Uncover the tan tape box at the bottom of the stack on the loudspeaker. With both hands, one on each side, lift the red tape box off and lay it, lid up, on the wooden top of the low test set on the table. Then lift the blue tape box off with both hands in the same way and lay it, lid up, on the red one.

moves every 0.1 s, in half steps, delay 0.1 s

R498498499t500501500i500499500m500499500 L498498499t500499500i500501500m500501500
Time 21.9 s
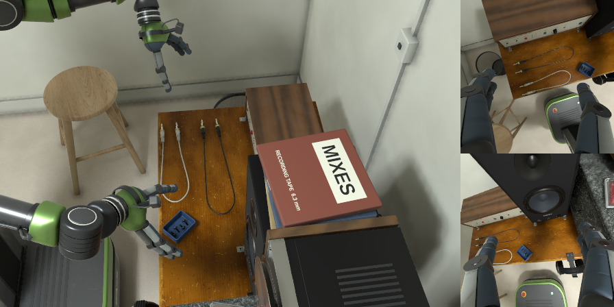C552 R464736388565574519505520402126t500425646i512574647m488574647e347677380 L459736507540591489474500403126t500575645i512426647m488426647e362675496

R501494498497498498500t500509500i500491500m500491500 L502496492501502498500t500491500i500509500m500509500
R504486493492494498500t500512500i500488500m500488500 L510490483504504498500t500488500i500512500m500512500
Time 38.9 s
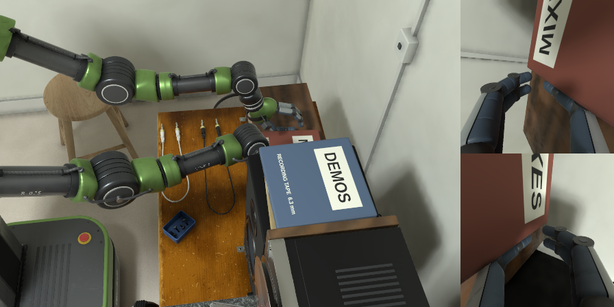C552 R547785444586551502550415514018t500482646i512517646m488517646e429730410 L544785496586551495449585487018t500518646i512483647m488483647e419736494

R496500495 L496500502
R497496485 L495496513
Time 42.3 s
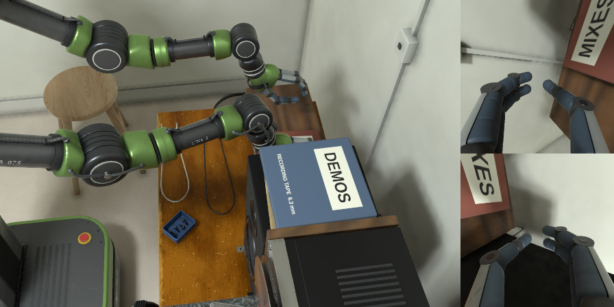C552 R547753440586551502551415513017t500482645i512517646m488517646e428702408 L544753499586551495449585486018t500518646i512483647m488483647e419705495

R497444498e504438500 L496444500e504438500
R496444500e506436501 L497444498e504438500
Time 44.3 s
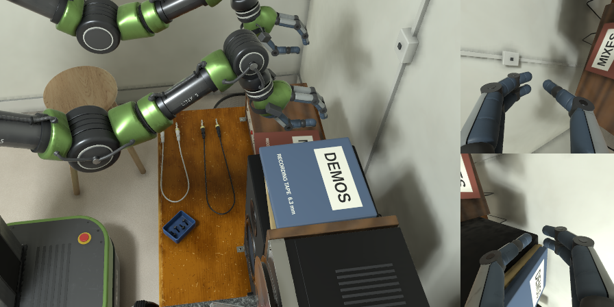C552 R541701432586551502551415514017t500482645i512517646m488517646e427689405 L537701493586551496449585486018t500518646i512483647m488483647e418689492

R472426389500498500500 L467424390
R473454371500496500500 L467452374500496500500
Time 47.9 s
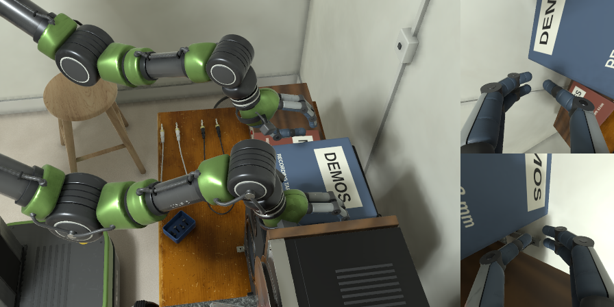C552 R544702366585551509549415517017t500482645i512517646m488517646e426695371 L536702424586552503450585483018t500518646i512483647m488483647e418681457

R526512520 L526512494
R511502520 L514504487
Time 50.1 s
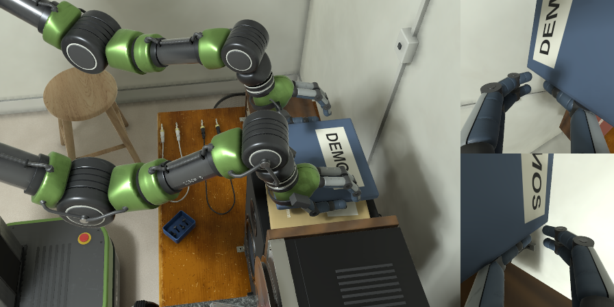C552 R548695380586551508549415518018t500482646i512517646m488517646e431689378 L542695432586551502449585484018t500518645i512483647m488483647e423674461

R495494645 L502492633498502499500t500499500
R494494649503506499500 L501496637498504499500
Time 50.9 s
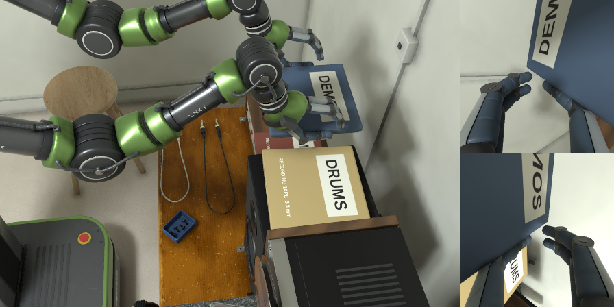C552 R547697424586551504550415515017t500482646i512517646m488517646e431685401 L543697476586551497449585487017t500517646i512483647m488483647e422683484

R494558630503504499500 L501558618497502501500
R494576605 L500578592
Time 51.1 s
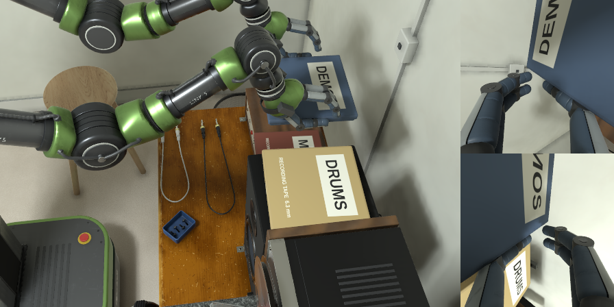C552 R547702434586551503550415515017t500482646i512517646m488517646e430683406 L544702487586551497449585487017t500518645i512483647m488483647e422684489

R493590577502504501500 L499590562
R493588544 L496588530498500499500
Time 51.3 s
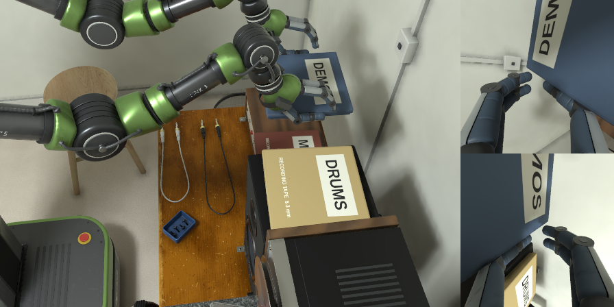C552 R547707440586551503550415514017t500482646i512517646m488517646e430683408 L544707493586551496449585487018t500518645i512483647m488483647e421685491

R493572524 L497572510
R494546510 L495544497
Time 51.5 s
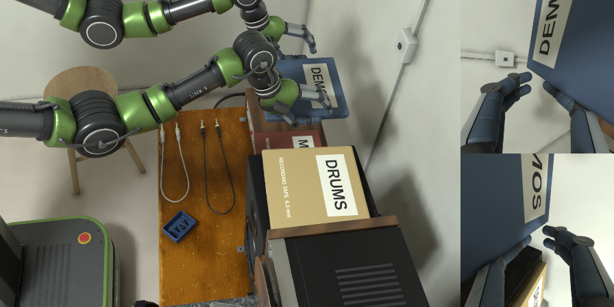C552 R547716443586551502551415514017t500482646i512517646m488517646e429683410 L544716496586551496449585487018t500518645i512483647m488483647e419687494

hold
Lt500500501
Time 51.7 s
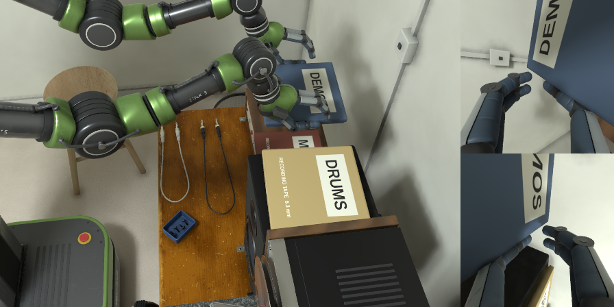C552 R547718444586551502551415514017t500482646i512517646m488517646e428683410 L544718496586551496449585487018t500518645i512483647m488483647e419687494

hold
L498498492
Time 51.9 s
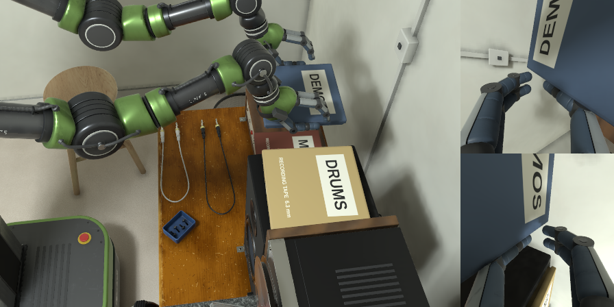C552 R547719444586551502551415514017t500482646i512517646m488517646e428684410 L544719496586551496449585487018t500518646i512483647m488483647e419688494

L498498492
hold
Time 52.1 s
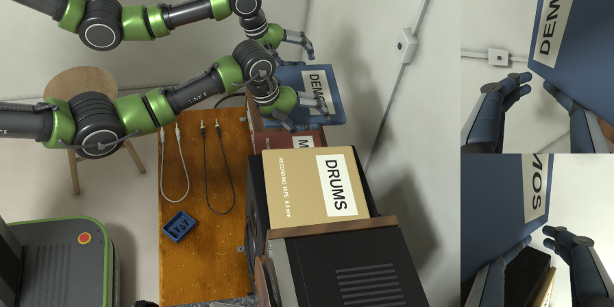C552 R547719444586551502551415514017t500482646i512517646m488517646e428684410 L544719496586551496449585487018t500518646i512483647m488483647e419688494

Lt500500499
R497496505 L496498491
R497504505t500501499e504498505 L496506491e504502498
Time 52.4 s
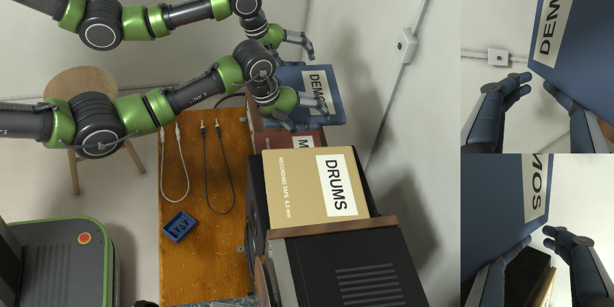C552 R547719444586552502551415514017t500482646i512517646m488517646e428683410 L544719496586551496449585487018t500518646i512483647m488483647e419688494

R497516505e504510505 L496518491e504514498
R495530504e504526505 L496532491t500499500e505528499
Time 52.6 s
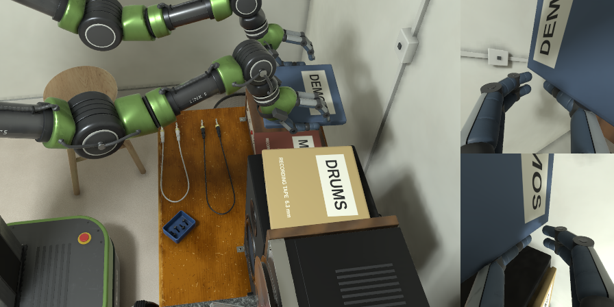C552 R547719444586551502551415514017t500482645i512517646m488517646e428684410 L544719496586551496449585487018t500519645i512483647m488483647e419688494

R495544504e504536505 L498544492e504540498
R497554505e504544505 L498556492e504546498
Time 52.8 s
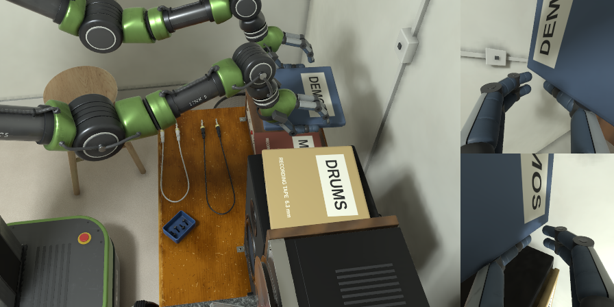C552 R547722444586551502551415514018t500482645i512517646m488517646e428686410 L544722496586551496449585487018t500519645i512483647m488483647e419690494

R497562505t500502500e504548505 L498564492e504552498
R496562507e504550505 L496564491e504554498
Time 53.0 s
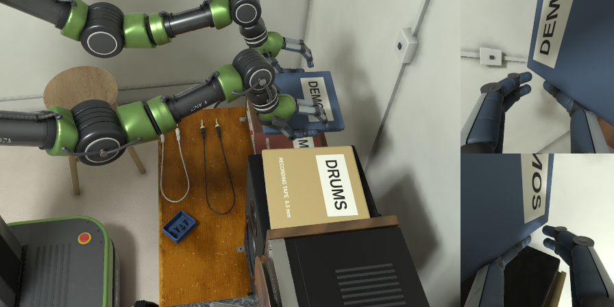C552 R547727444586551502551415514018t500482645i512517646m488517646e428690410 L544727496586551496449585487018t500518646i512483647m488483647e419694494

R494558506e504550505 L495558493e504554498
R494554506e504548505 L496554491e504552498
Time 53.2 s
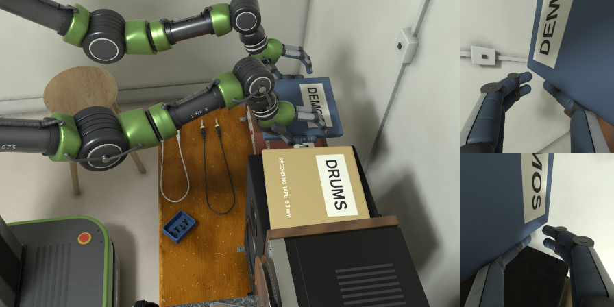C552 R547732444586551502551415514018t500482645i512517646m488517646e428695410 L544732496586551496449585487018t500518646i512483647m488483647e419699494

R495552504e504546505 L496552491e504550498
R497550505e504544505 L496550491e504548498
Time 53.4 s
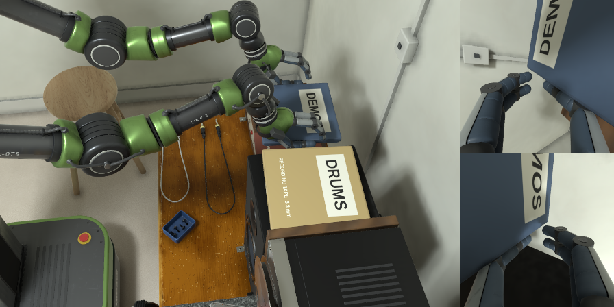C552 R547737444586551502551415514017t500482645i512517646m488517646e428700410 L544737496586551496449585487018t500518646i512483647m488483647e419704494

R497550505e504544505 L496552491e504548498
R497548505e504544505 L498550492e504548498
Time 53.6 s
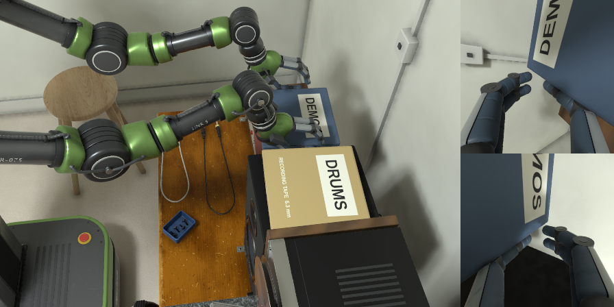C552 R547743444586551502551415514017t500482645i512517646m488517646e428706410 L544743496586551496449585487018t500518646i512483647m488483647e419711494

R497550505e504546505 L498552492t500499500e504548498
R497550505e504546505 L498552492e504550498
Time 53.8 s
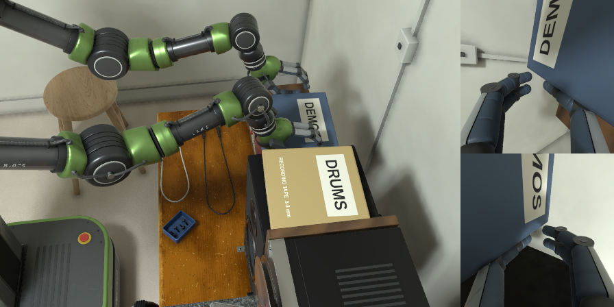C552 R547747444586551502551415514017t500482645i512517646m488517646e428711410 L544747496586551496449585487018t500518646i512483647m488483647e419715494

R497550505e504546505 L496552491e504550498
R497550505e504546505 L496552491e504550498
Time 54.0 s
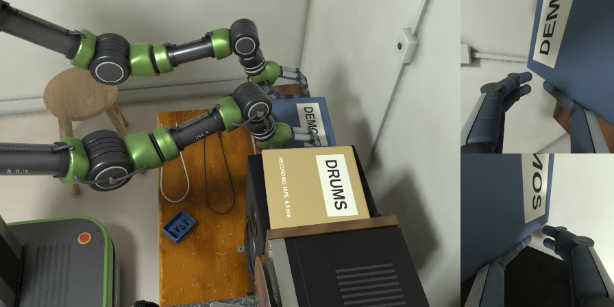C552 R547752444586551502551415514017t500482645i512517646m488517646e428715410 L544752496586551496449585487018t500518646i512483647m488483647e419720494

R497548505e504546505 L496550491e504550498
R497548505e504546505 L498550492e504550498
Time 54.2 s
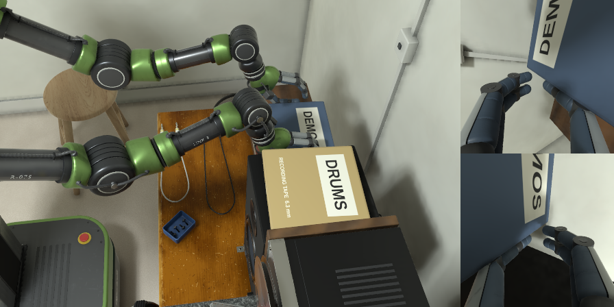C552 R547756444586551502551415514017t500482645i512517646m488517646e428720410 L544756496586551496449585487018t500518646i512483647m488483647e419724494

R497550505e504548505 L498550492e504550498
R497550505e504548505 L498552492e504550498
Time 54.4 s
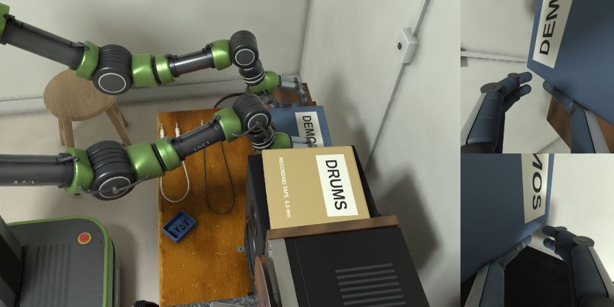C552 R547760444586551502551415514017t500482645i512517646m488517646e428722410 L544760496586551496449585487018t500518646i512483647m488483647e419727494

R497550505e504548505 L498552492e504552498
R497544505e504548505 L496546491t500500499e504552498
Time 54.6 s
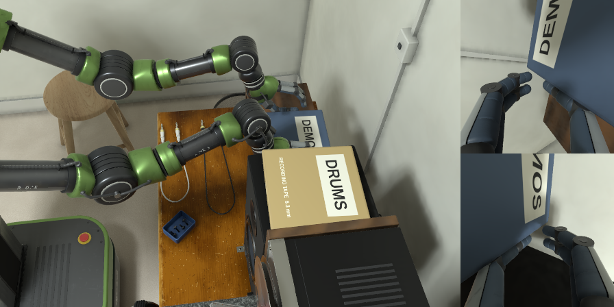C552 R547765444586551502551415514017t500482645i512517646m488517646e428729410 L544765496586551496449585487018t500518646i512483647m488483647e419734494

R496534507e504540505 L496534491e505544499
R496520507e504524505 L498520492e504528498
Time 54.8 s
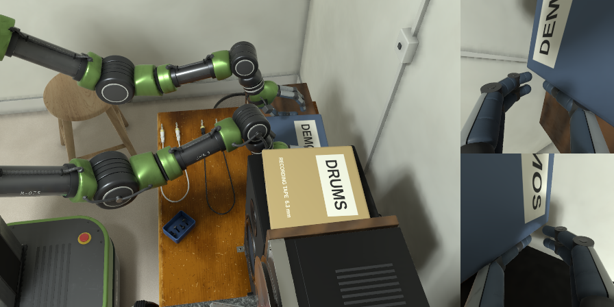C552 R547768444586551502551415514017t500482645i512517646m488517646e428732410 L544768496586551496449585487018t500518646i512483647m488483647e419736494

L498508492
Rt500501500 Lt500499500
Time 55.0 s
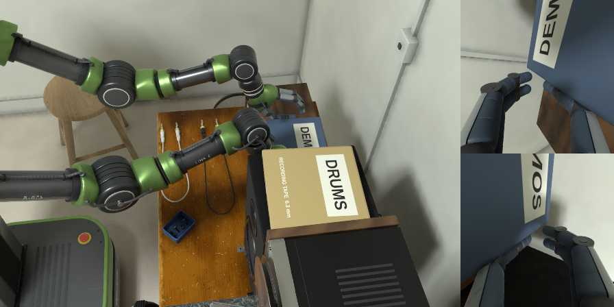C552 R547771444586551502551415514017t500482645i512517646m488517646e428736410 L544771496586551496449585487018t500518645i512483647m488483647e419740494

R495496504
hold
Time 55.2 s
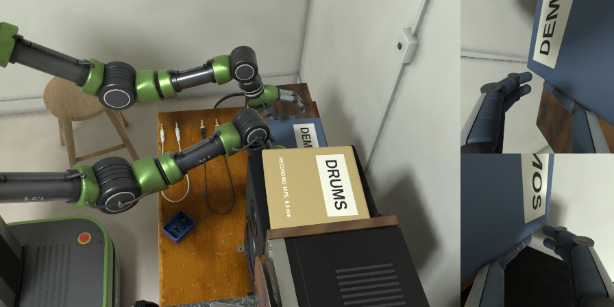C552 R547771444586551502551415514018t500482646i512517646m488517646e428736410 L544771496586551496449585487018t500518645i512483647m488483647e419740494

hold
Lt500499500
R497498505 L496498491
R497510505 L496510491
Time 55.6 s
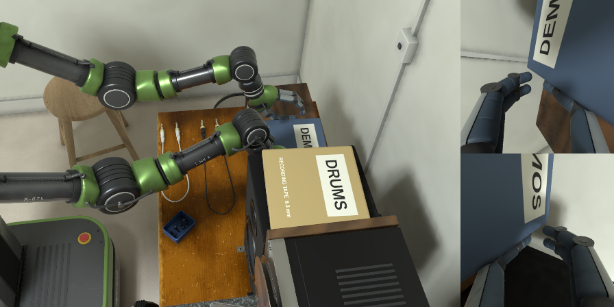C552 R547771444586551502551415514018t500482646i512517646m488517646e428736410 L544772496586551496449585487018t500518645i512483647m488483647e419740494

R497522505 L496524491
R497532505 L498534492
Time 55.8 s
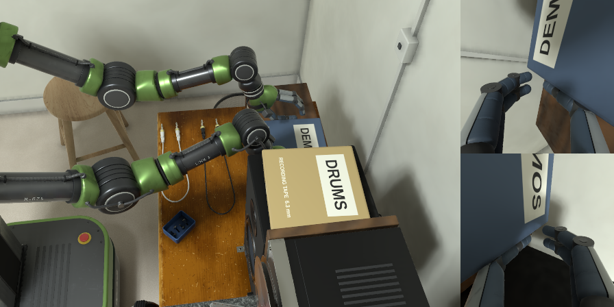C552 R547772444586551502551415514018t500482646i512517646m488517646e428736410 L544772496586551496449585487018t500518645i512483647m488483647e419740494

R494534506 L498536492
R494528506 L498530492
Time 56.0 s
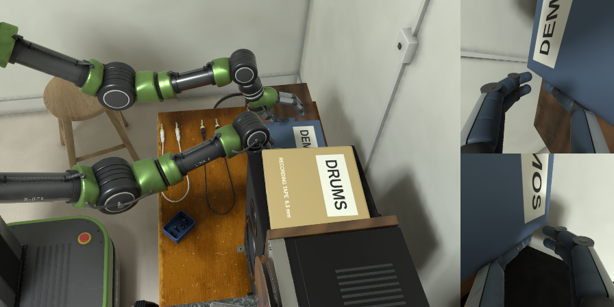C552 R547775444586551502551415514018t500482646i512517646m488517646e428736410 L544776496586551496449585487018t500518645i512483647m488483647e419741494

R494522506 L495522493
R497514505 L496514491
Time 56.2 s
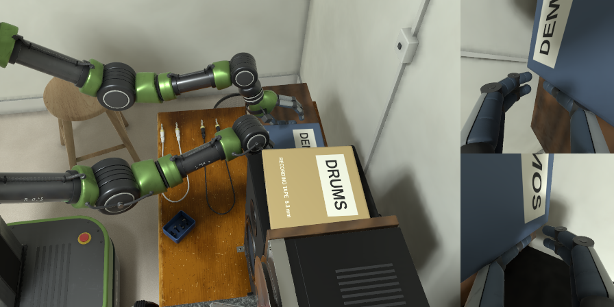C552 R547778444586551502551415514018t500482646i512517646m488517646e428737410 L544778496586551496449585487018t500518645i512483647m488483647e418741494

R497508505t500502499 L498508492
hold
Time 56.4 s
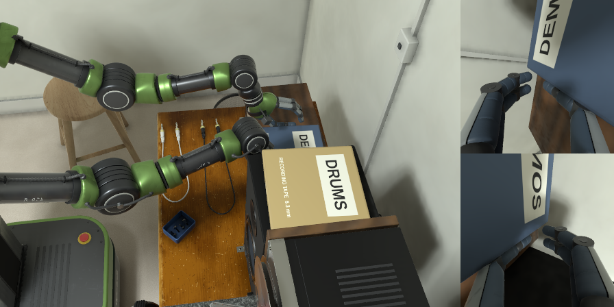C552 R547779444586551502551415514018t500482646i512517646m488517646e428737410 L544779496586551496449585487018t500518645i512483647m488483647e418741494

hold
Rt500501500 L498498492
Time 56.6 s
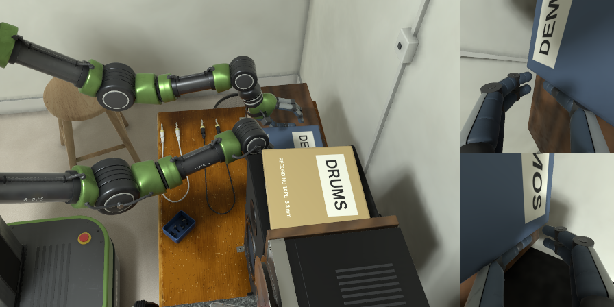C552 R547780444586551502551415514017t500483645i512517646m488517646e428736410 L544780496586551496449585487018t500518645i512483647m488483647e418741494

hold
hold
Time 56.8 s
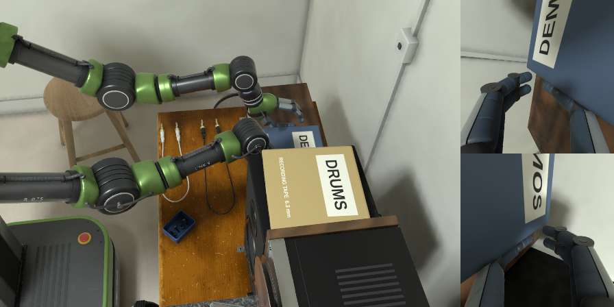C552 R547780444586552502551415514017t500483645i512517646m488517646e428736410 L544780496586551496449585487017t500518645i512483647m488483647e418741494

R499496495t500492500i500508500m500508500 L496496502t500508500i500493500m500493500
R497492485t500481500i500516500m500516500 L496492511t500519500i500484500m500484500
R493480475501502498500t500469499i500523500m500523500 L492480521t500530499i500477500m500477500
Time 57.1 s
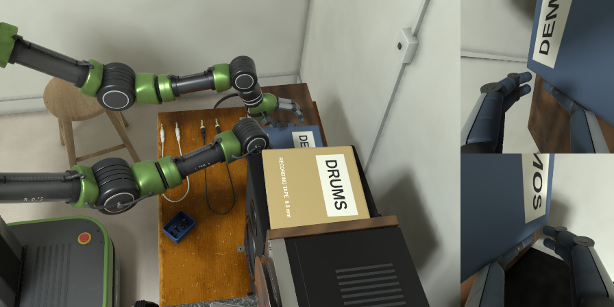C552 R547780444586552502551415514019t500482645i512518646m488518646e428736410 L544780496586551495449585487020t500519645i512482647m488482647e418741494

R486464469t500466498i500527500m500527500 L484466528t500538497i500474500m500474500
R466446467500500496500t500473499i500528500m500528500 L463446527500498496500t500528499i500473500m500473500
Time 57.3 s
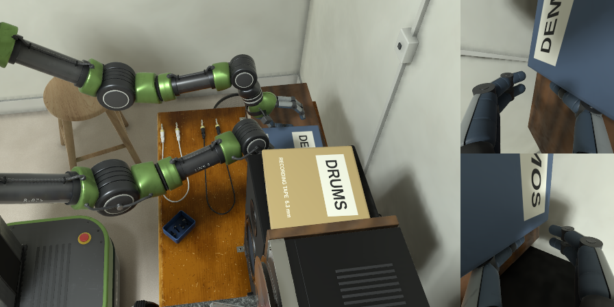C552 R546778442586551502551415514058t500460645i512534647m488534647e427739408 L543779498586551496449585486058t500540645i512466647m488466647e418742495

R442436469501500494500t500478501i500528500m500528500 L439434522501498494500t500522500i500472499m500472499
R416432474502500489500t500482502i500523500m500523500 L415434515501498491500t500518501i500477500m500477500
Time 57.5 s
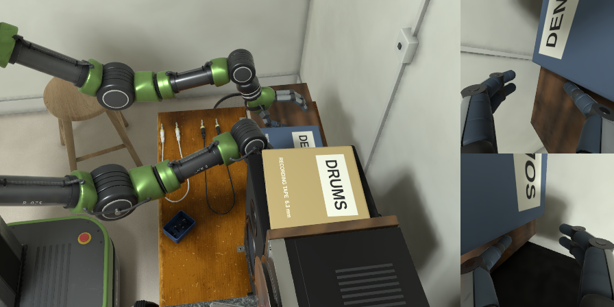C552 R544774439586551502550414514093t500442645i512552647m488552647e424744407 L541774500586550496450585486094t500560644i512449648m488449648e415746496

R400436481500500488500t500489502i500515500m500515500 L398436508500498488500i500484500m500484500
R389440489501500487500t500492499i500509499m500509499 L389442500501500487500i500490499m500490499
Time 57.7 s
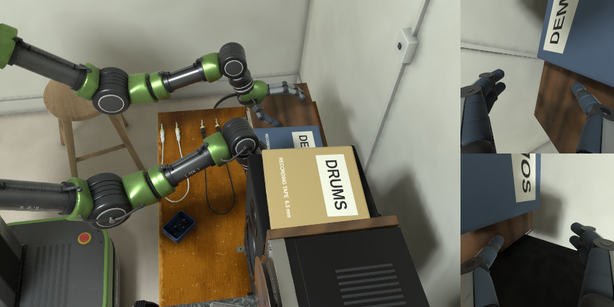C552 R539770437587549503548413513115t500432646i512565647m488565647e421747406 L536770502587549496451586486115t500568645i512436647m488436647e412749496

R387444492501500487500 L386444494501500487500
R388448493501500487500t500498499 L388448493501500487500
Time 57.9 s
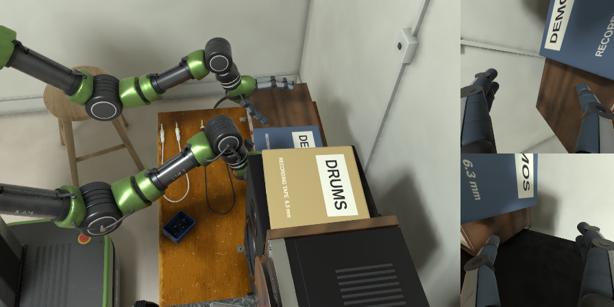C552 R531765436589546503545412513126t500427646i512572647m488572647e415754404 L527765502589546497454588486126t500575645i512428647m488428647e405755496

R395452494500500488500 L394452492500498488500
R410460496501500491500 L412460493501498491500
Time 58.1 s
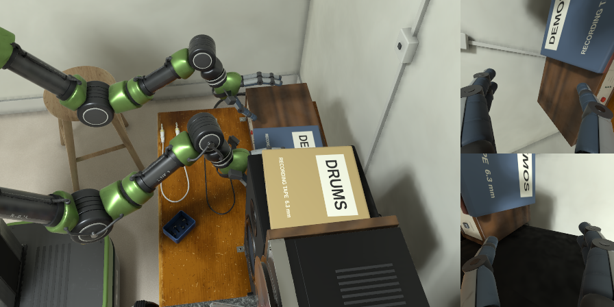C552 R522761436590543503542410513126t500425645i512573647m488573647e408759403 L518761501591542497458590486126t500575645i512427647m488427647e399761495

R430470497501500494500 L431468495500498493500
R457482498500500496500 L458480496
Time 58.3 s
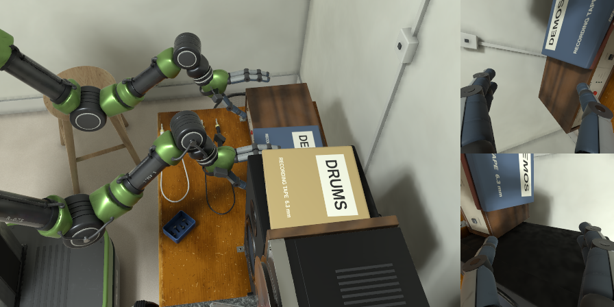C552 R514757435592540503539409513126t500425645i512573647m488573647e403763402 L510757501592540498460591486126t500575645i512427646m488427647e393765495

hold
R491496499 L491496499
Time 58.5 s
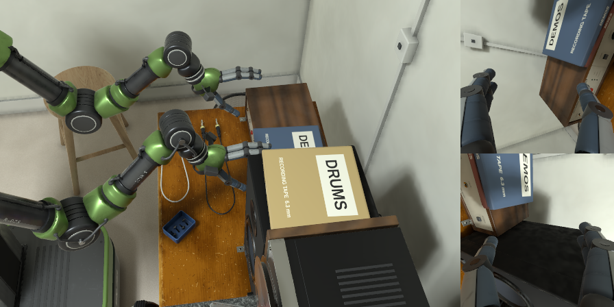C552 R509755435592539504538408513126t500425645i512573647m488573647e401765402 L506755500592538498462591486126t500575645i512426646m488426646e391766494

hold
hold
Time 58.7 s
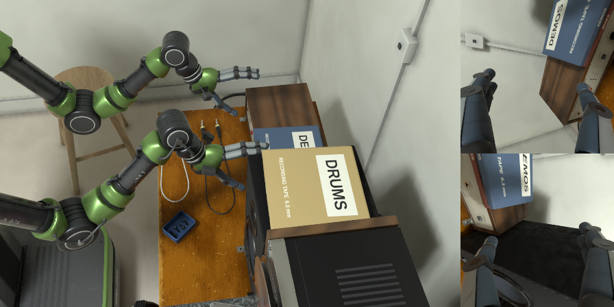C552 R509755435592538503537408513126t500425645i512573647m488573647e400765402 L505755500592538498462591486126t500575645i512426646m488426646e390767494

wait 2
L499498497
R499500497 L500498496
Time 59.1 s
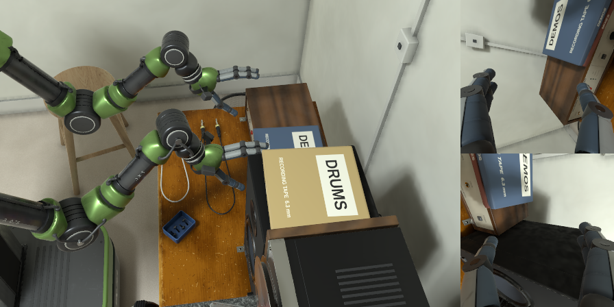C552 R509755435592538503537408513126t500425645i512573647m488573647e400765402 L505755501592538498462591486126t500575645i512426646m488426646e390767494

R500500496
L499498495
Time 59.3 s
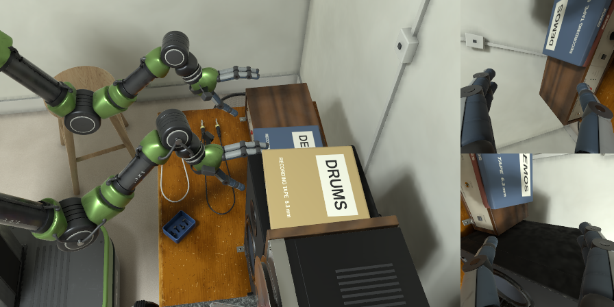C552 R509755435592538503537408513126t500425645i512573647m488573647e400765402 L505755500592538498462591486126t500575645i512426646m488426646e390767494

R499498497
hold
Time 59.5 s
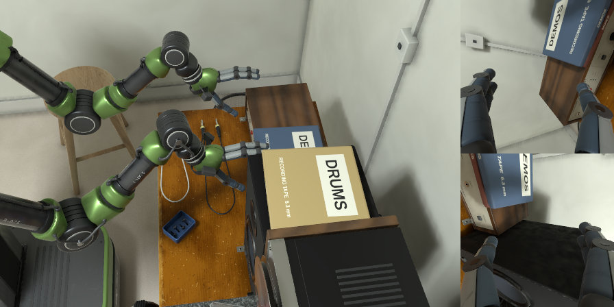C552 R509755435592538503537408513126t500425645i512573647m488573647e400765402 L505755500592538498462591486126t500575645i512426646m488426646e390767494

L498498499
hold
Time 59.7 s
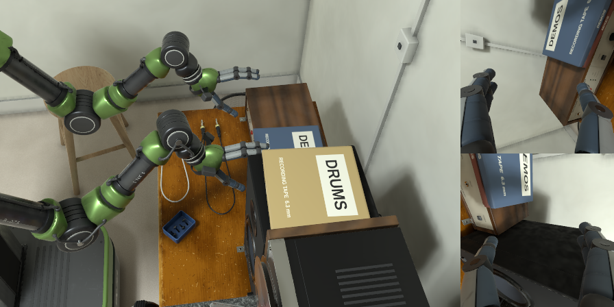C552 R509755435592538503537408513126t500425645i512573647m488573647e400765402 L505755500592538498462591486126t500575645i512426646m488426646e390767494

hold
hold
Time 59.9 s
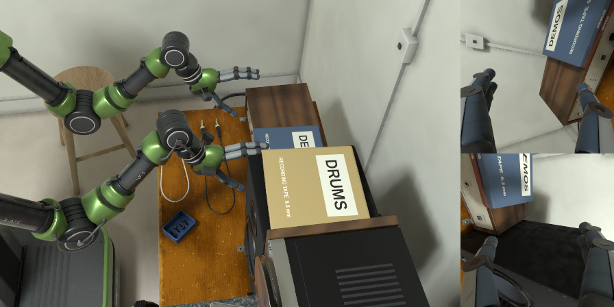C552 R509755435592538503537408513126t500425645i512573647m488573647e400765402 L505755500592538498462591486126t500575645i512426646m488426646e390767494

hold
hold
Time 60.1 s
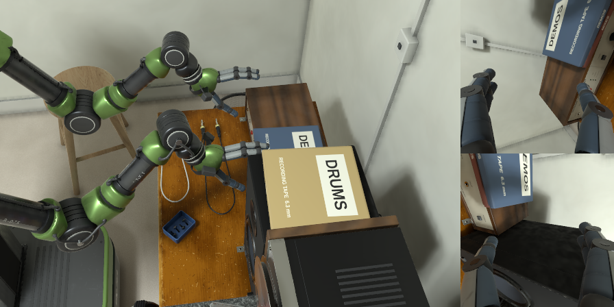C552 R509755435592538503537408513126t500425645i512573647m488573647e400765402 L505755500592538498462591486126t500575645i512426646m488426646e390767494

hold
hold
